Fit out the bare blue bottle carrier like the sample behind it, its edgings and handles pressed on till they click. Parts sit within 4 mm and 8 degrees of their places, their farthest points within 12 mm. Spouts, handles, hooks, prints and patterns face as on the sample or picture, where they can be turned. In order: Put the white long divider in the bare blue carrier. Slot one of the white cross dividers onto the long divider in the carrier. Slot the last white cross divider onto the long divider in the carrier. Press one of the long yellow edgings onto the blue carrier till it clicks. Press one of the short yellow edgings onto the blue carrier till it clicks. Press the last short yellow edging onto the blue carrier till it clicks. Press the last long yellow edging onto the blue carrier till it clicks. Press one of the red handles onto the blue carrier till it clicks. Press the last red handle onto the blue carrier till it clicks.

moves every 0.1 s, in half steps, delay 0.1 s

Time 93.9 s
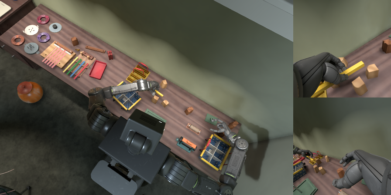C568 R632778314422557524529500596046t513510605i520569606m505569606r492534555l482533550e618751220 L539803381524595482440500420007t513470605i520451606m505451606r492465547l482465543e438768353

L359514516498512501500e373418489
L368528516498512501500
L381540513500512500500
L412548511500512500500
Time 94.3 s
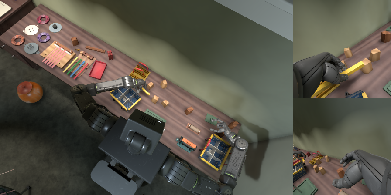C568 R632778314422557524529500596046t513510605i520569606m505569606r492534555l482533550e618751220 L516806384522595480435499424007t513470605i520451606m505451606r492465547l482465543e418755350

L443550506500510500500
L471536503
hold
hold
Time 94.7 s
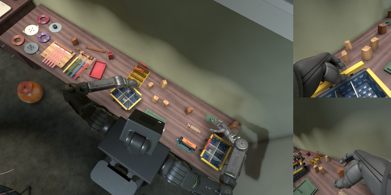C568 R632778314422557524529500596046t513510605i520569606m505569606r492534555l482533550e618751220 L506813386521595478431499428007t513470605i520451606m505451606r492465547l482465543e414752349

L497500497
hold
hold
hold
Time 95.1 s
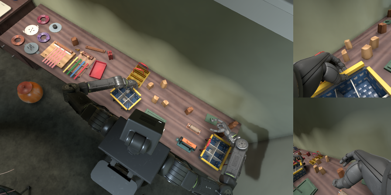C568 R632778314422557524529500596046t513510605i520569606m505569606r492534555l482533550e618751220 L506814385521595478431499428007t513470605i520451606m505451606r492465547l482465543e414752349

hold
L502500499
hold
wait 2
L500510497503502500500
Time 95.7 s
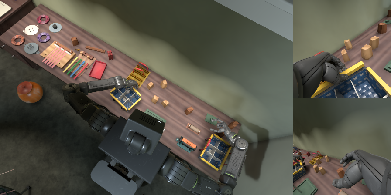C568 R632778314422557524529500596046t513510605i520569606m505569606r492534555l482533550e618751220 L506814385521595478431499428007t513470605i520451606m505451606r492465547l482465543e414752349

L502520496504502499500
L502530496
L499532498
L499532498502500499500
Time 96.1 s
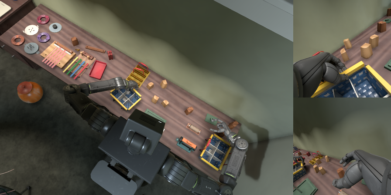C568 R632778314422557524529500596046t513510605i520569606m505569606r492534555l482533550e618751220 L507818385521596480430500428007t513470605i520451606m505451606r492465547l482465543e415755348

L499528498
L499520498
hold
hold
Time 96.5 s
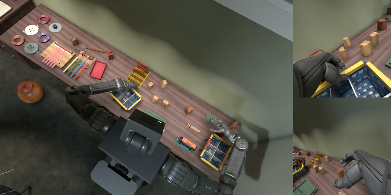C568 R632778314422557524529500596046t513510605i520569606m505569606r492534555l482533550e618751220 L507821385522596481430501428007t513470605i520451605m505451605r492465547l482465543e416756347

hold
L497514500t502483494i498508497m500508496
L496520498500502500500t503473487i497514494m499513493
L496526495t504466482i497517492m499517491
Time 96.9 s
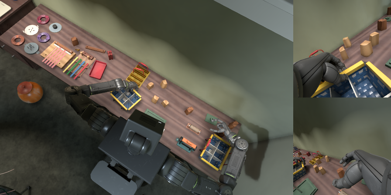C568 R632778314422557524529500596046t513510605i520569606m505569606r492534555l482533550e618751221 L507821385522596481430502429006t513470605i519451605m505451605r492465547l482465543e416757347

L495528494t504466481i497518492
L493528495i497517492
L495524494r499499500
L495516494
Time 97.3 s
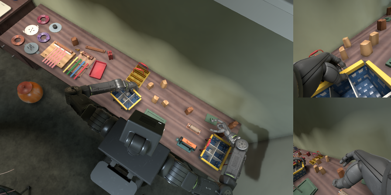C568 R632778314422557524529499596046t513510605i520569606m505569606r492534555l482533550e618751221 L507822385523596481430503429005t514468604i519450605m504451605r492464547l482465543e417757347

L493506495
L493506495
hold
hold
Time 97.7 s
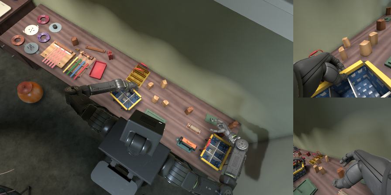C568 R632778314422557524529500596046t513510605i520569606m505569606r492534555l482533550e618751221 L507822385522596481429502429005t512468604i517450605m504450605r491464547l482465543e416756347

hold
L496504498t504475487i500515494m500514493
L497502500t501491497i500505499m500505498
L499500498500500500500t500501500i500499500m501500500
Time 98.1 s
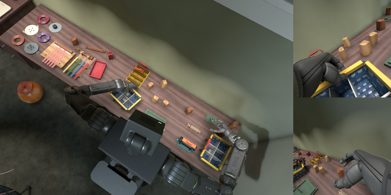C568 R632778314422557524529500596046t513510605i520569606m505569606r492534555l482533550e618751221 L507821385522596481429502429006t512469604i517450605m502450605r491464547l482465543e416756347

L499500498i499498500m501499500
L499498498t500501500i499498500m500498500
L499492498t500501500i499498500m500497500
L497474500499498498500t501507500i500495500m500494500r500501501l500500501
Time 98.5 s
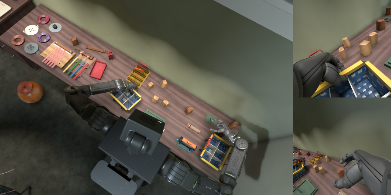C568 R632778314422557524529500596046t513510605i520569606m505569606r492534555l482533550e618751220 L507821385522596481429502429011t512471604i516448605m503448605r491464547l482465543e416756347

L499456506496496495500t501514500i501489500m501489500r500500501l500501503
L499448527493486488500t501515500i502486500m501487500r501503503l500501502
L501452551486478480500i503491500m501491500r500502505l501502504
L504460586485472476500t500505500m501496500r500501505l500500503
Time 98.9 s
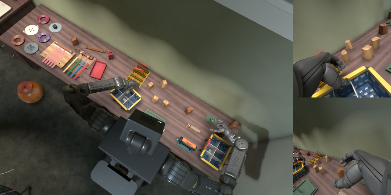C568 R632778314422557524529500596046t513510605i520569606m505569606r492534555l482533550e618751220 L507814388529593479434503425038t513485605i518435605m504435605r492466550l482466546e415753348

L506468610484472474500r500500504
L508478626485472476500l500500501
L510484630485472476500r500500502l501500501
L508490631485472476500
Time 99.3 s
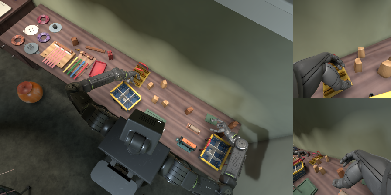C568 R632778314422557524529500596046t513510605i520569606m505569606r492534555l482533550e618751220 L510809408545586476448503415040t513487605i519434605m505435605r492466554l482467548e421755353

L508492629487472475500l500500501
L507496614487472475500
L507500593486472477500
L504500561489474481500
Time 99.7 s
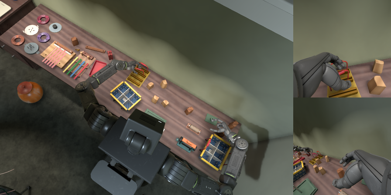C568 R632778314422557524529500596046t513510605i520569606m505569606r492534555l482533550e618751220 L512808428561576477462502407040t513487605i519434605m505435605r491466555l482467549e434761357

L500502534491480486500
L497502513495486491500
hold
L500500500
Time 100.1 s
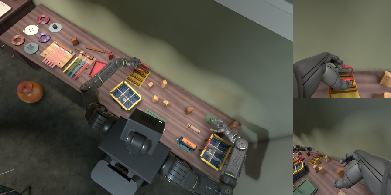C568 R632778314422557524529500596046t513510605i520569606m505569606r492534555l482533550e618751220 L512808433568571480471500404040t513487605i519434605m505435605r491466555l481467549e437762358

hold
hold
hold
L499524498t500495500i500505500m500505500l501501501
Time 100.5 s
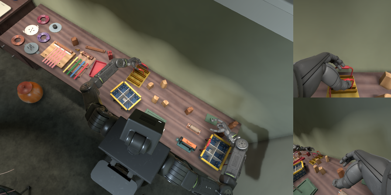C568 R632778314422557524529500596046t513510605i520569606m505569606r492534555l482533550e618751220 L512808433568571480471500404040t513487605i519434605m505435605r491466555l481467549e437763358

L497548500
L499562498t500495500i500505500m500505500
L499554498t500495500i500505500m500505500
L500534497t500496500i500505500m500505500
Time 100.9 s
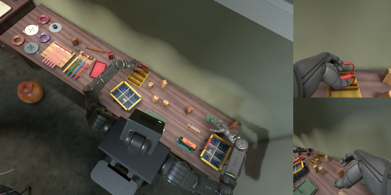C568 R632778314422557524529500596046t513510605i520569606m505569606r492534555l482533550e618751220 L512816433568570480471500404029t513482605i519440605m505440605r491466556l482467550e442766357

L497516497t500496500i500505500m500505500
Lt500495500i500505500m500505500
Lt500495500i500505500m500505500
Lt500495500i500505500m500505500
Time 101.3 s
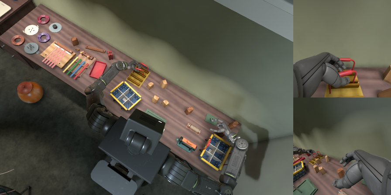C568 R632778314422557524529500596046t513510605i520569606m505569606r492534555l482533550e618751220 L512819433568571480471500404017t513476605i519446606m505447605r491466556l482467550e443767356

Lt500495500i500506500m500505500
Lt500495500i500506500m500505500
Lt500495500i500506500m500505500
Lt500500499i500501499m500506499
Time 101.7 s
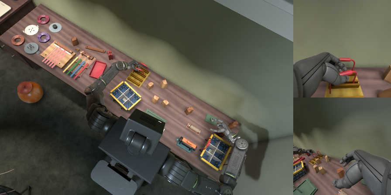C568 R632778314422557524529500596046t513510605i520569606m505569606r492534555l482533550e618751220 L512819433568571480471500404009t513473605i520451606m505452606r491466556l482467550e443767356

Lt500491497i499505498m500503498l500500499
Lt501483494i499507497m500505496r500500498l500500498
Lt502477491i498510496m499507495l501500498
Lt502479492r500500497l501500498
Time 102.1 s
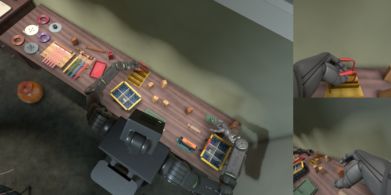C568 R632778314422557524529500596046t513510605i520569606m505569606r492534555l482533550e618751220 L512819433568571480471500404007t513472604i520452606m505452605r492466554l482467549e443767356

L499498498m499509496l501500498
L499484498t503481493i498511496r500500498
L499462498r500500498l500500498
L501432502500506500500
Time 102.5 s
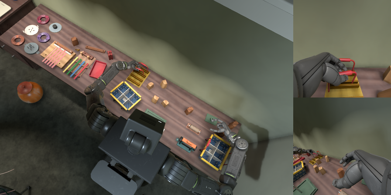C568 R632778314422557524529500596046t513510605i520569606m505569606r492534555l482533550e618751220 L512817433568571480472500404006t512471604i520452606m504453605r492466552l483467547e442766356

L506408508500516500500r500500498l500500498
L506400492500526500500e482456525
L499410459500532500500r500500498l500499498
L490430420498532501500
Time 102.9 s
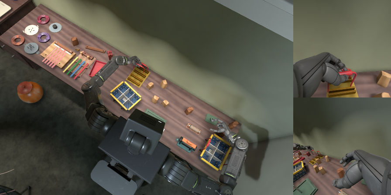C568 R632778314422557524529500596046t513510605i520569606m505569606r492534555l482533550e618751220 L513801432565571472461500408006t512471604i520452606m504453605r492467550l482467545e437760360

L481450393498530501500
L475466380497528500500r500499499l500499499
L473478377499528498500
L473486380499528498500
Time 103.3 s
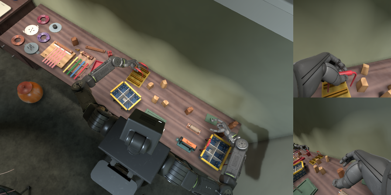C568 R632778314422557524529500596046t513510605i520569606m505569606r492534555l482533550e618751220 L509794413559571462446499416006t512471604i520452606m504453605r492466548l482466543e423755354

L473492387499526498500
L475494401497524500500r500499499l500499500
L477498420497522500500e461470481
L482498444497516500500
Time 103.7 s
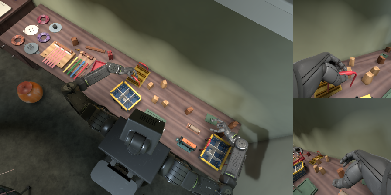C568 R632778314422557524529500596046t513510605i520569606m505569606r492534555l482533550e618751220 L505793396553571454435499424006t512471604i520452606m504453605r492465548l482465543e413750349

L490500469499510498500
hold
Lt504481493r499499499
hold
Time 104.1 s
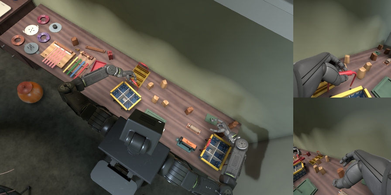C568 R632778314422557524529500596046t513510605i520569606m505569606r492534555l482533550e618751220 L504793392551571451432499427006t512471604i520452606m504453605r492465547l482465543e411748348

hold
L498514501492496494500
L497530503485492489500
L496544501
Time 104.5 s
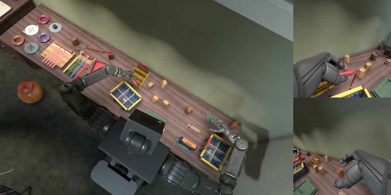C568 R632778314422557524529500596046t513510605i520569606m505569606r492534555l482533550e618751220 L504795393554567450433498426006t513471604i520452606m504453605r491464547l482465543e412750347

L495546497
L495534494
Li497512495
hold
